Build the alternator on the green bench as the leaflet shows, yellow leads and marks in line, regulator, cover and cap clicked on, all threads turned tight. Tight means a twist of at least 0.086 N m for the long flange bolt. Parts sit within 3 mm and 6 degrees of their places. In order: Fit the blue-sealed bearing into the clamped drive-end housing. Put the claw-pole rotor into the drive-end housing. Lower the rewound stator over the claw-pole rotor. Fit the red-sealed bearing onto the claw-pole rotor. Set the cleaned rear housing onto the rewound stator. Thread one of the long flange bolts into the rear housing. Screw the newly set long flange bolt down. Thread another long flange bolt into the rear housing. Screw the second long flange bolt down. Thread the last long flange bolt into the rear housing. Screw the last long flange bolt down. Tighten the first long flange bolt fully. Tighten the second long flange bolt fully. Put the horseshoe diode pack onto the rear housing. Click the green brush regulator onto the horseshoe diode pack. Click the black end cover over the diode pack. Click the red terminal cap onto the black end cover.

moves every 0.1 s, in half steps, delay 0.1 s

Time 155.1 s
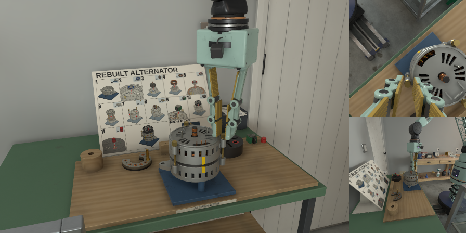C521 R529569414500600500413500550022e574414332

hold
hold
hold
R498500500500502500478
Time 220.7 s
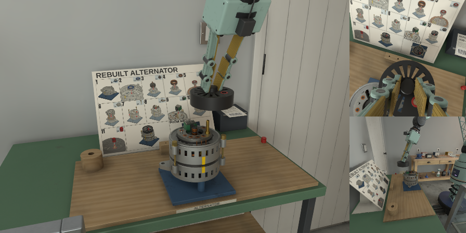C521 R524544437483591539591500541029e583400319

R448504418
R459534437
R475554459
R486556480
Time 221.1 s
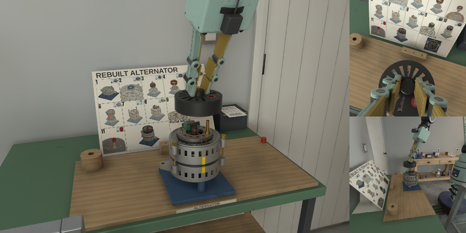C521 R513544420483591539591499541029e578395310

R494540490
R499518496
R500506500
hold
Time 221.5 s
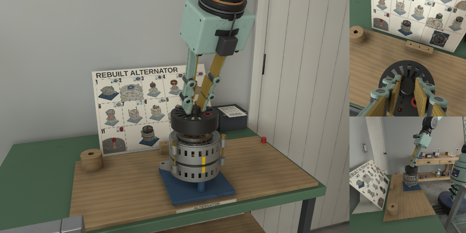C521 R512553418483591538591500542029e575398312

hold
R500514498
R502528499
R500532500
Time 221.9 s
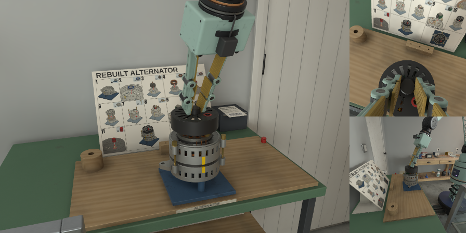C521 R512554418483591537591500542029e575399313

R500526500
R500522500499498498500
R500522500
R500520498
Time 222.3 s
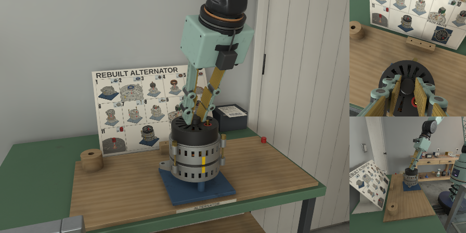C521 R512560418483591537591499542029e573401315

R500528500
R500530500
R500528500496502499500
hold
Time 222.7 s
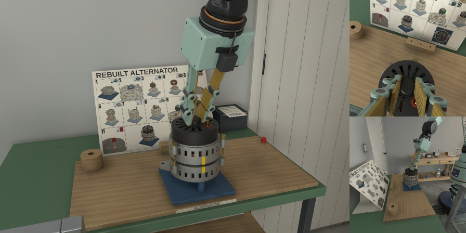C521 R512560418483591538590499543029e573402316

hold
R500520500
R500512500
R500504500
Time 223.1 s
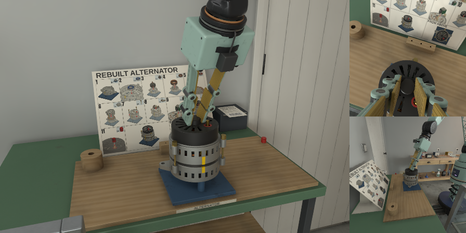C521 R512560418483591538590500543029e573402316

R500496500
hold
R500494500
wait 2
R500496500500502500513
hold
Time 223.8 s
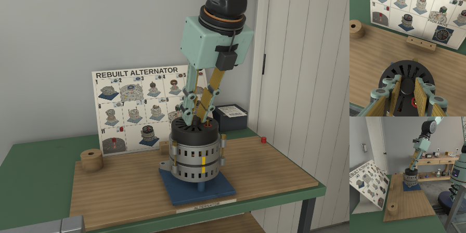C521 R512560418483592536590500543029e573402316

hold
R500496498
R500500498
hold
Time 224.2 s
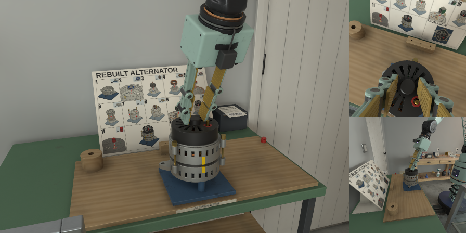C521 R512560418483592537591500542042e573401315

R500492500
R502478500
R514464511500498500500
R534456531502496500500
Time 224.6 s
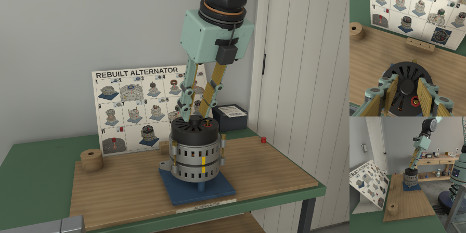C521 R512556418483591537591500542042e574400314

R556470550501496502500
R569494564501496502500
R576518571502494500500
R576530569502494500500
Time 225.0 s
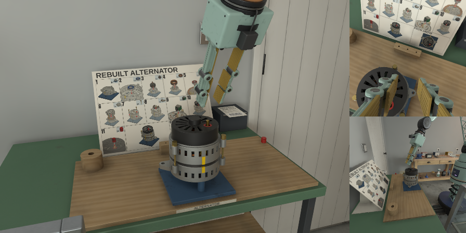C521 R525552429481591537589500545042e582399317

R577534567501496502500
R575540567504496501500
R573544565504496501500
R572548562504496501500
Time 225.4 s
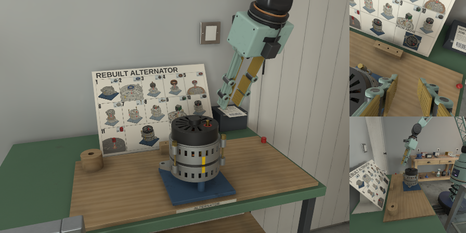C521 R541560444479591536587501549042e590405329

R571550564504496501500
R569552564504496501500
R570552562506496501500
R570556562506496501500
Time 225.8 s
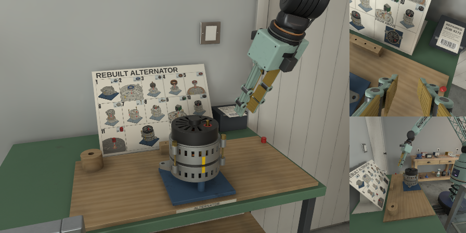C521 R557571458476590537585501553042e598414342

R566556559506496501500
R564560558504496501500
R557558553504496501500
R549556544
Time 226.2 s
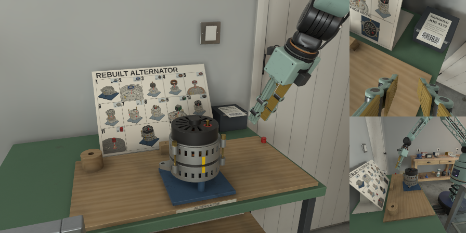C521 R572584471474589537583501556042e607425354

R537548533506498501500
R522538522
R512526511
hold
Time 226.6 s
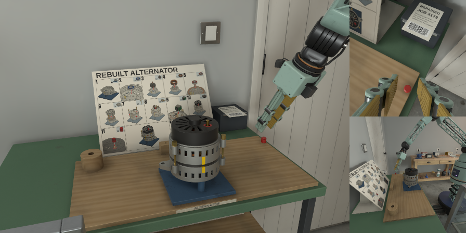C521 R579594477472588538582501557042e613435362

hold
hold
hold
R500514502500500498500
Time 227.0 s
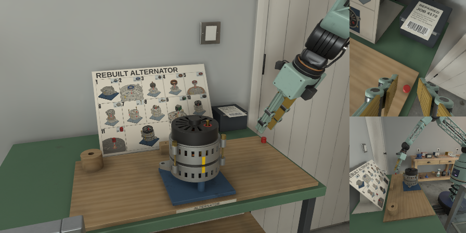C521 R579594478473588539582500557042e613436363

R498526501
R498536501
R500536500
R500534500
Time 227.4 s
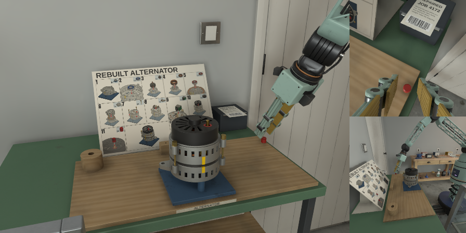C521 R579600478474588539582500557042e612439365

R500526500
R500512500
hold
hold
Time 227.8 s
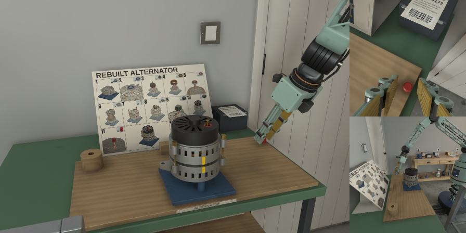C521 R579604478473588539582500557042e612442367

R500500500500500500460
R500502500500500500460
R500502500500500500460
R500500500500500500460
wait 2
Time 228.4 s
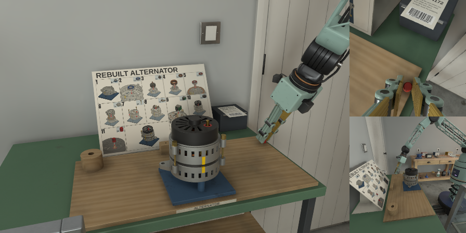C521 R579605478473588539582500557017e612442367

hold
hold
R500484500
R499466498
R491440486500498500500
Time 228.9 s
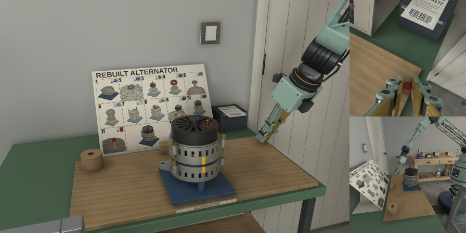C521 R579604478473588539582500557016e612442366

R479426476498496500500
R464420461498494500500
R453426448498494500500
R444430440498494500500
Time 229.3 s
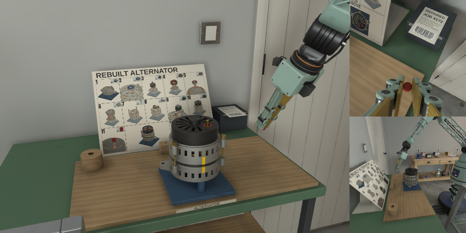C521 R574589473472588539581499559016e610430358

R441434435496494499500
R438442434496494499500
R436446431496494501500
R435450429496494501500
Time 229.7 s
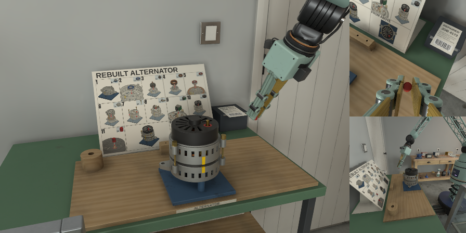C521 R562574459472588538579498562016e604416346

R435452429496494501500
R433454429496494499500
R433456429498492500500
R433460427498494501500
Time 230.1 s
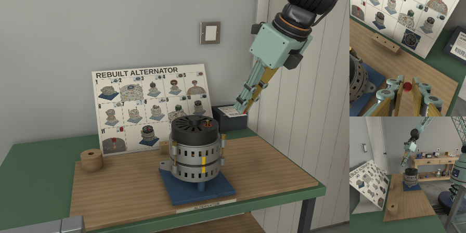C521 R548563444470588537577499564016e598406333

R434462425496494501500
R430466424496494501500
R431472426496494501500
R438480434498494501500
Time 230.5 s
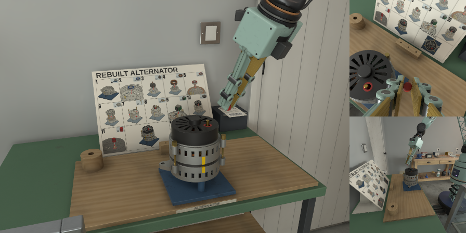C521 R533555428469588536574499567016e592398320

R446490442498494501500
R461502458
R475510474
R488510489498498501500
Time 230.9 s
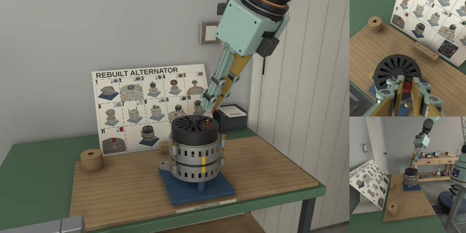C521 R522552415468588535572499569016e587394313

hold
R500500500
hold
R500502500
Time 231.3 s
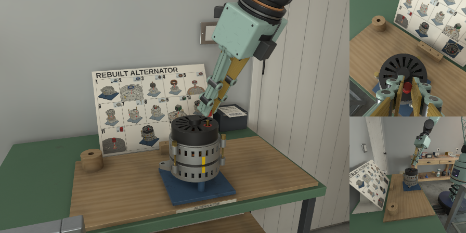C521 R520553414467588533572500570016e586394313

R500510500
R500518500
R500522500
R500520498
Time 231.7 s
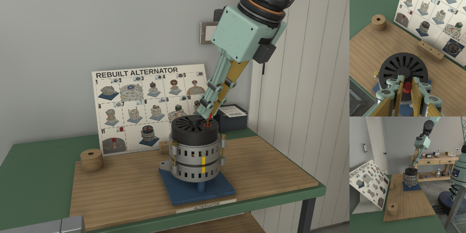C521 R520556414467588533572500570016e586395314

R500516500
R500516500
R500516500
R500516500
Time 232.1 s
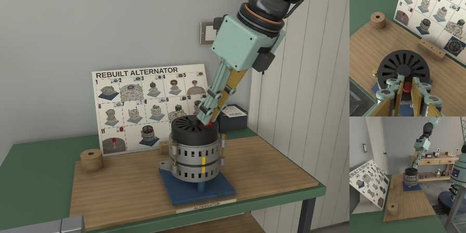C521 R520559414467588533572500570016e585397316

hold
hold
R500504500
R500496500
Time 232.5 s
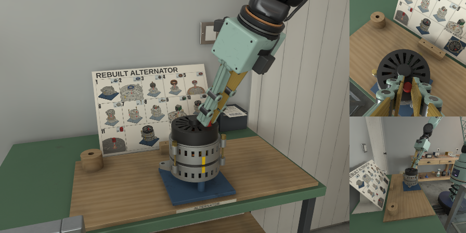C521 R520560414467588534572500570016e585397316

R500494500
hold
hold
hold
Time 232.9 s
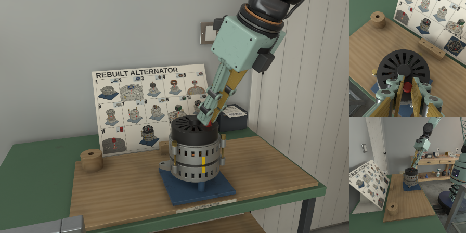C521 R520559414467588533572500570016e585397316

hold
R500502500
R500506500
hold
hold
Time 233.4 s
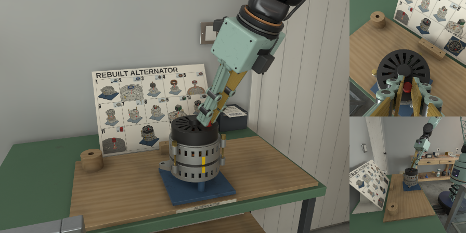C521 R520560414467588533572500570016e584397316

hold
R500502500500500500533
hold
hold
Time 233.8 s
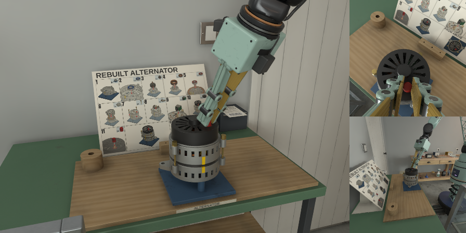C521 R520560414467588534572500570020e585397316

hold
hold
hold
R500492500
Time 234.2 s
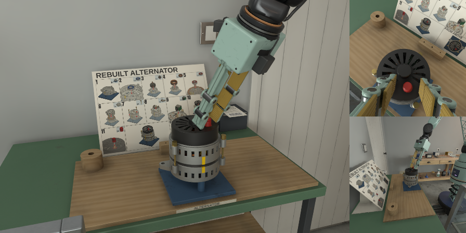C521 R520560414467588533572500570050e584397316

R500478500
R503458495
R510438484
R514426477
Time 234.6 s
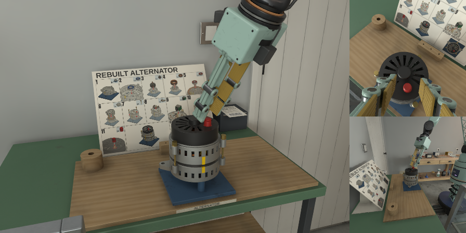C521 R520554413467588534572500570050e586395314

R517430471
R516446475
R513460480
R507476489
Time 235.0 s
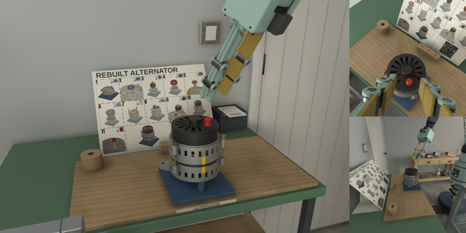C521 R524540407467588534572500570050e592387302

hold
hold
hold
hold
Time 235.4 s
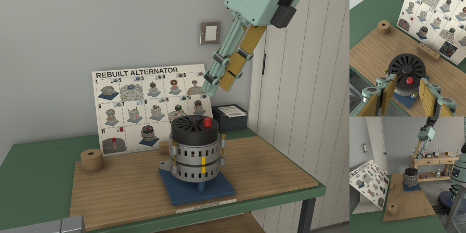C521 R524538406467588534572500570050e593385300

hold
hold
hold
hold
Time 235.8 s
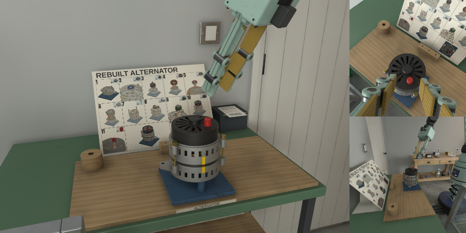C521 R525538406467588533572500570050e593385300

hold
hold
hold
hold
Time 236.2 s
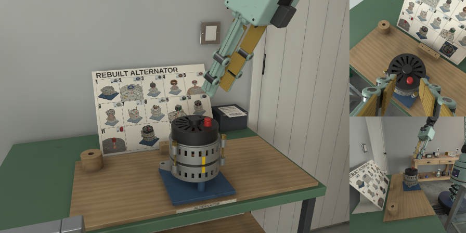C521 R525538406467588533572500570050e593385300

done
